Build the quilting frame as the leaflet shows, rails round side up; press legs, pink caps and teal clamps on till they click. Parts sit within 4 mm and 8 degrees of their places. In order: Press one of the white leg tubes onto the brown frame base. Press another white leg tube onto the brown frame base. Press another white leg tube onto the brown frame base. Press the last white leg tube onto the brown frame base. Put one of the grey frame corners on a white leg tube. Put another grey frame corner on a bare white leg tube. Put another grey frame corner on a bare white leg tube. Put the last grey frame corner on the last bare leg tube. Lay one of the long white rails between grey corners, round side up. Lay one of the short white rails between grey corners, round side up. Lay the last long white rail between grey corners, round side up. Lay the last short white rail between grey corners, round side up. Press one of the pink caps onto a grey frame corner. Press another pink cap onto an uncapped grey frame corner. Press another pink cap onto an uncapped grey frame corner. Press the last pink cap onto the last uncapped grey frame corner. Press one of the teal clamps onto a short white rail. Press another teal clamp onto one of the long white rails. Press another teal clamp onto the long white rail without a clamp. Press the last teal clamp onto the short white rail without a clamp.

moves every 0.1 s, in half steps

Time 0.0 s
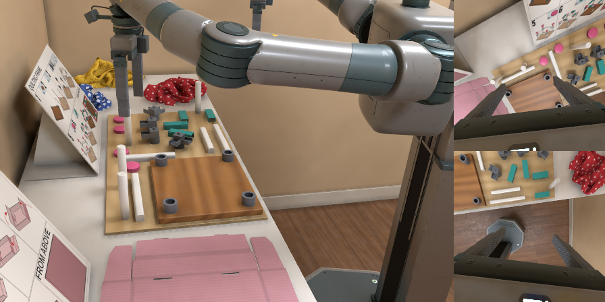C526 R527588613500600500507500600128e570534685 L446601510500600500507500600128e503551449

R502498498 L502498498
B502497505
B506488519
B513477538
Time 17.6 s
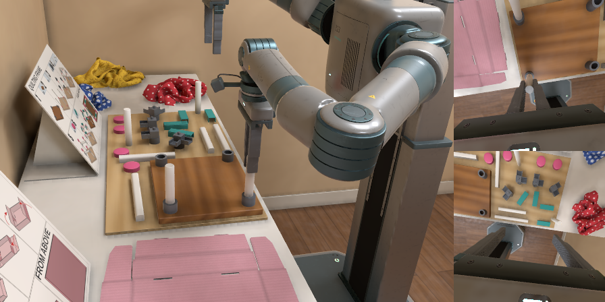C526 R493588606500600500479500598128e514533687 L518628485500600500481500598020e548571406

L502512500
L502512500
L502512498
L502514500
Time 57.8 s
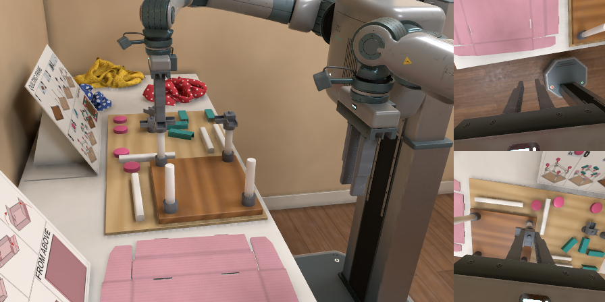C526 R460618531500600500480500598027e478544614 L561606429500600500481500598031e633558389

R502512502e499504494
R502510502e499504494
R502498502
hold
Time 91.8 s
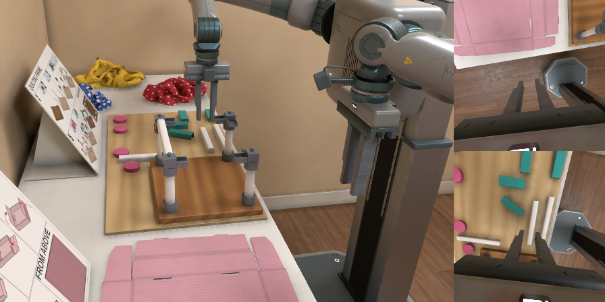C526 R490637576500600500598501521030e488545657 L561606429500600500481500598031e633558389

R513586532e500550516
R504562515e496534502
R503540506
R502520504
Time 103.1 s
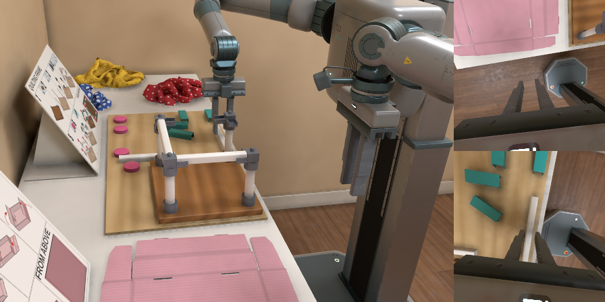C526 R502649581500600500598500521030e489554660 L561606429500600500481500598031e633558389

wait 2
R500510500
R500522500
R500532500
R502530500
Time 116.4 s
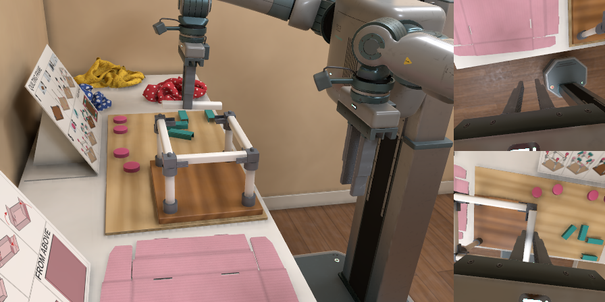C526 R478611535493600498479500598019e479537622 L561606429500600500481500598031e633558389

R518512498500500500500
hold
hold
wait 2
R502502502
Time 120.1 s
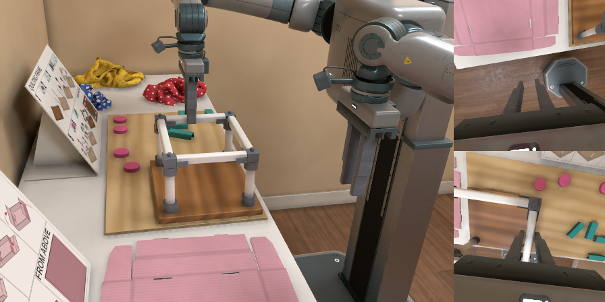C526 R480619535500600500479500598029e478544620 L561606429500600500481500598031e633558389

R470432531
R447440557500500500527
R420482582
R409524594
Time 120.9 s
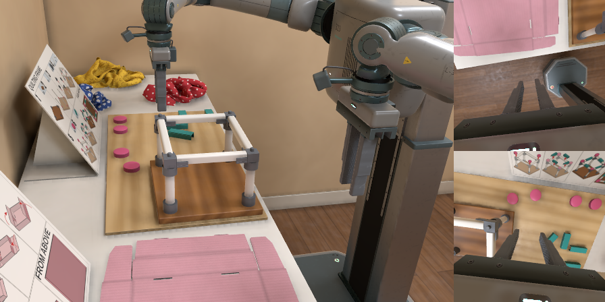C526 R456620558500600500480500598056e481547640 L560606429500600500481500598031e633558389

R404570600
R402570600500502502500
R402570600
R403570598
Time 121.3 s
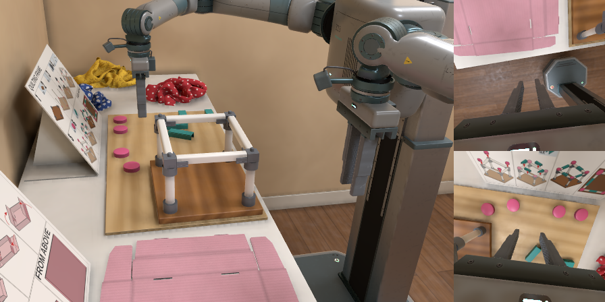C526 R439632574501600500481501598056e483555647 L561606429500600500481500598031e633558389

R407566592
R416564585
R430556571
R445550556
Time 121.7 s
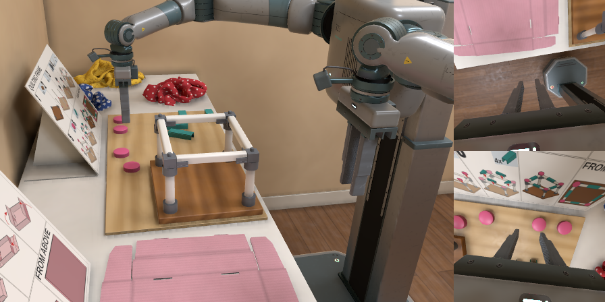C526 R424644589501600500481501598056e483562649 L560606429500600500481500598031e633558389

R464538536
R479528522
R491516509
hold
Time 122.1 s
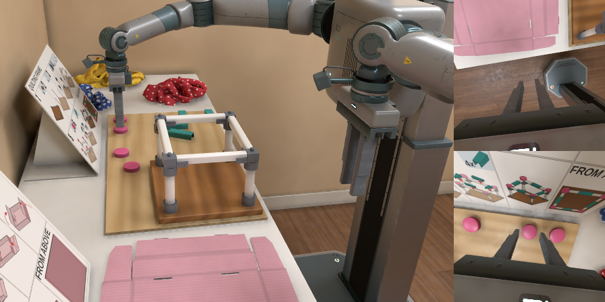C526 R419649594500600500481500598056e483566649 L560606429500600500481500598031e633558389

hold
hold
R502508500500502500500
R502520498
R504528498
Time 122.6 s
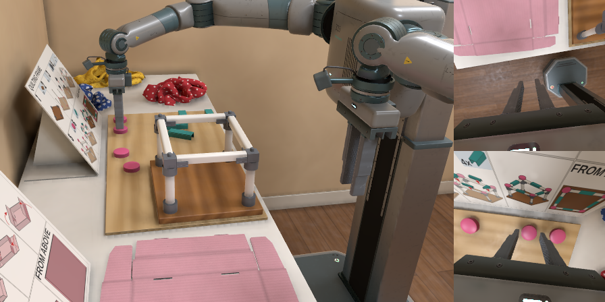C526 R419651594500600500481500598056e483567648 L561606429500600500481500598031e633558389

R502528500
R502520502
R502514502
hold
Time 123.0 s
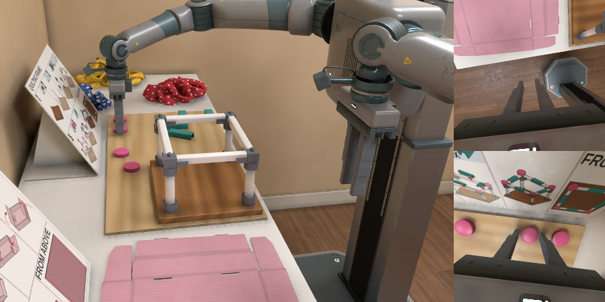C526 R419655594500600500482500598056e483569648 L560606429500600500481500598031e633558389

hold
hold
R502498502500500500460
R502498502500500500460
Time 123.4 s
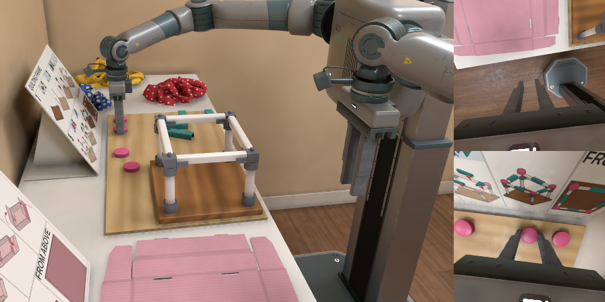C526 R419656594500600500482500598045e483569648 L561606429500600500481500598031e633558389

R502498502500500500460
R502498500500500500490
R502498500500500500490
R502498500500500500490
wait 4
R504472498
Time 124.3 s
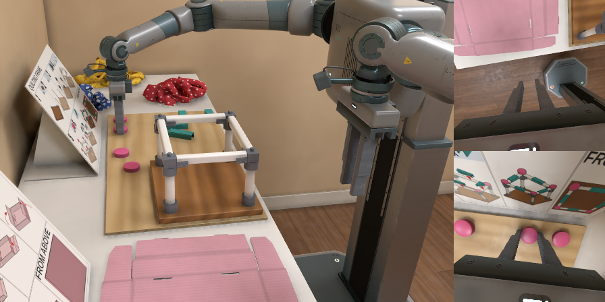C526 R419656593500600500482500598045e483569647 L561606429500600500481500598031e633558389

R509446491
R526414465e496448498
R545400437e493444487
R563396408e491438473
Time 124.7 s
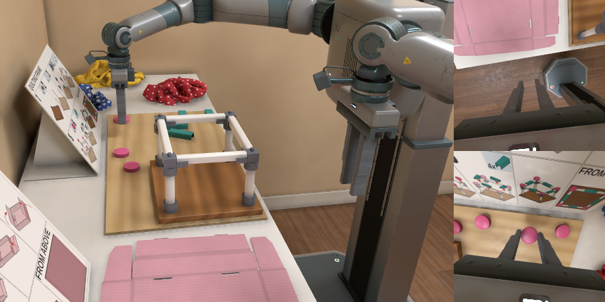C526 R424642587500600500482500598045e483562648 L561606429500600500481500598031e633558389

R570402393e488448462 Le496498500
R575410388
R577414384
R579418386
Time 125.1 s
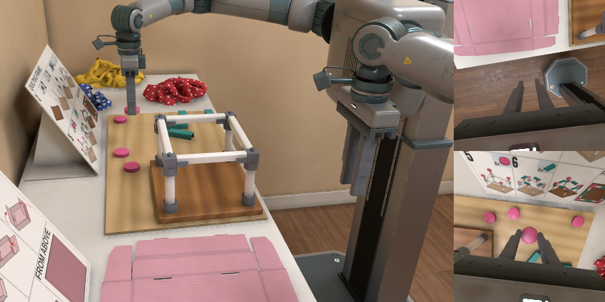C526 R436627567500600500482500598045e481553641 L560606429500600500481500598031e633558389

R579420386
R579418384
R579420384e491450417
R577428388
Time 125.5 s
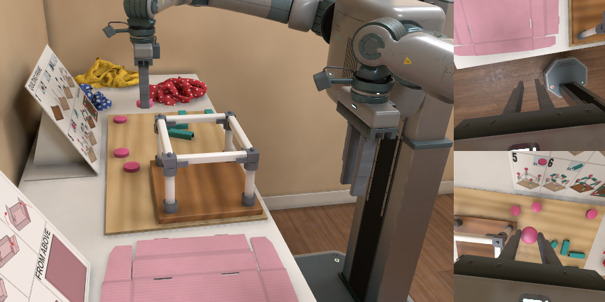C526 R447615550500600500482500598045e479546629 L561606429500600500481500598031e633558389

R572442395
R562466410
R550490429
R533510455
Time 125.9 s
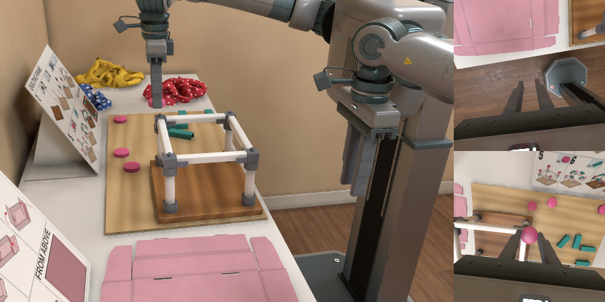C526 R459608532500600501482499598045e478540616 L561606429500600500481500598031e633558389

R519518478
R507514493
hold
hold
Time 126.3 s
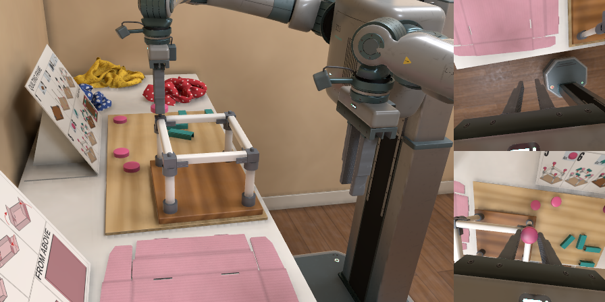C526 R460611530500600500482500598045e478542614 L560606429500600500481500598031e633558389

R502500502
hold
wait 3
R504502504
R503506506
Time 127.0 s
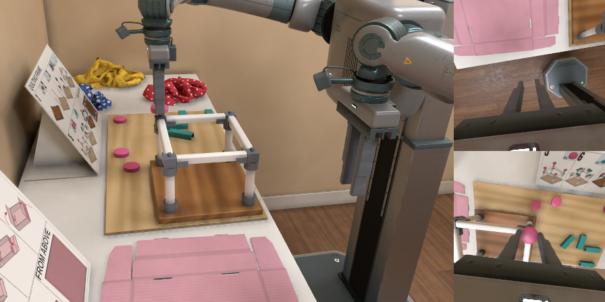C526 R460611530500600500482500598045e478542614 L561606429500600500481500598031e633558389

R503510506
R502512504
R502514504
R502514502
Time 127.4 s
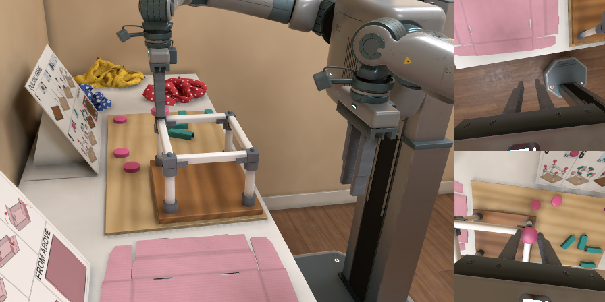C526 R460613531500600500482500598045e478543614 L561606429500600500481500598031e633558389

R502512502
R502512502
R502512502
R502514502
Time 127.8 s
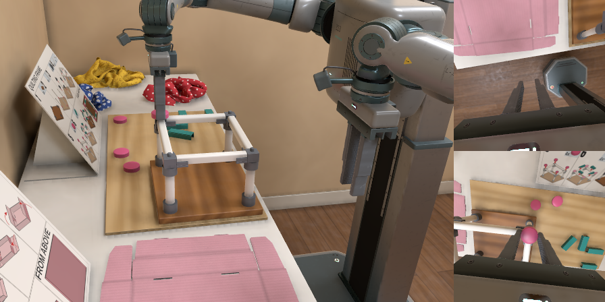C526 R460615531500600500482500598045e478544614 L561606429500600500481500598031e633558389

R502518502
R502522502500500500500
hold
R500498502
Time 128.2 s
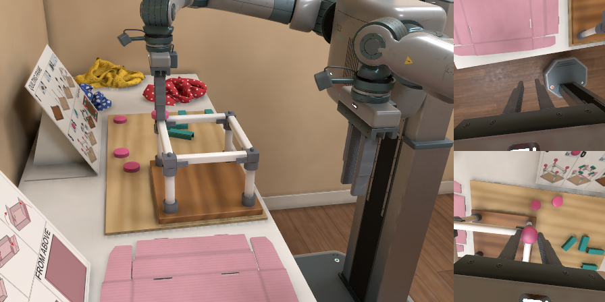C526 R460615531499600500482500598045e477545614 L561606429500600500481500598031e633558389

hold
hold
hold
hold
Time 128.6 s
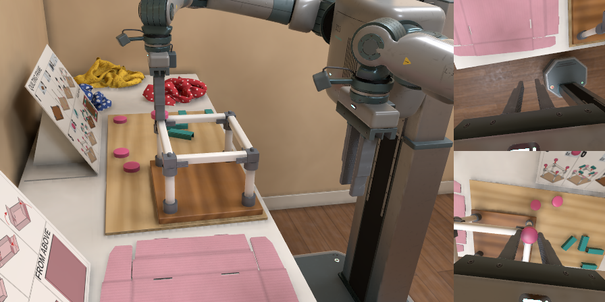C526 R460615531500600500482500598045e477545614 L560606429500600500481500598031e633558389

hold
R504498504500500500511
hold
hold
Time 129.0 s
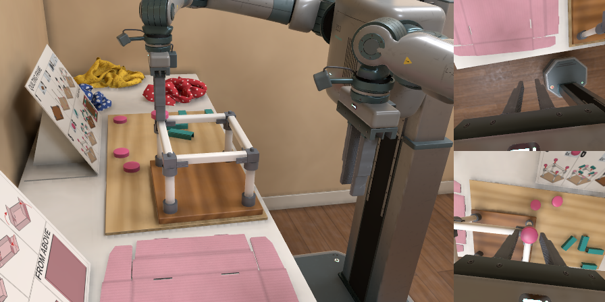C526 R460615531500600500482500598056e477545614 L561606429500600500481500598031e633558389

hold
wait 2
R496476502
R484454502
R443444504
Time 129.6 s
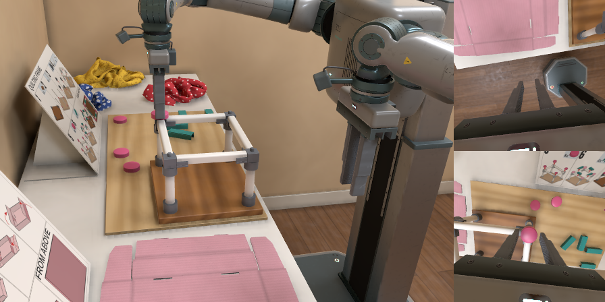C526 R459613531500600500482500598056e478543614 L560606429500600500481500598031e633558389

R407458504
R395512504498500502500
R409570504
R439620505
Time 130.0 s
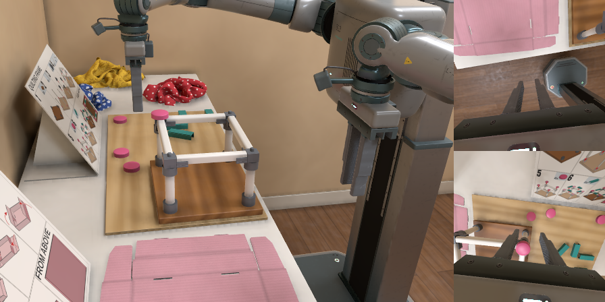C526 R444612531500600500482500598056e477545610 L561606429500600500481500598031e633558389

R465640504500498502500
R488642503
R498634502
R502614500e499560490
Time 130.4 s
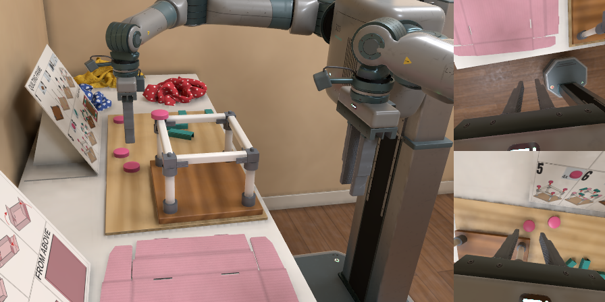C526 R440635531500600500481500598056e476559608 L561606429500600500481500598031e633558389

R502592502
R502564502
R502542502
R502520502
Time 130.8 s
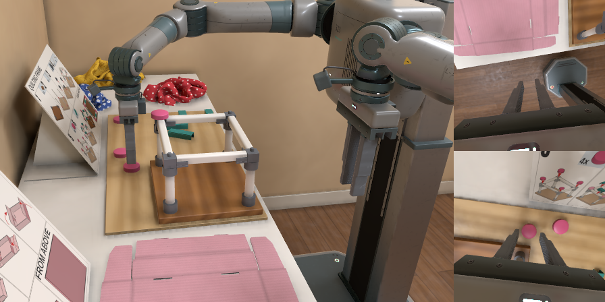C526 R440648531500600500481500598056e476565607 L561606429500600500481500598031e633558389

R502508502
hold
hold
hold
R502510500
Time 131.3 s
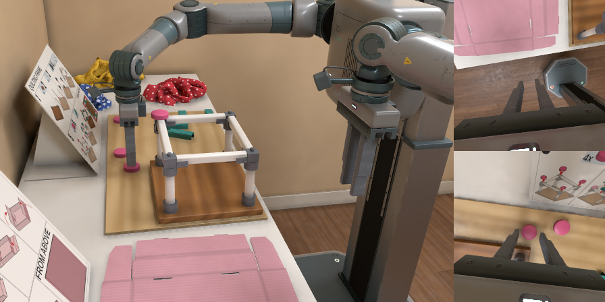C526 R440650531500600500481500598056e476566607 L561606429500600500481500598031e633558389

R502520500500502500500
R502528500
R500528502
R500522502500500500500
